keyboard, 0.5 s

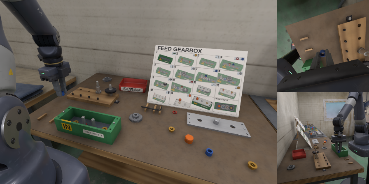R -323 296 527, -1 100 1, 27 -1 96, 18. Base. Camera 394, 1 48 88, 100 -2 0

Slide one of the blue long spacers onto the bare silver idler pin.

> d92 r25 s70 x18
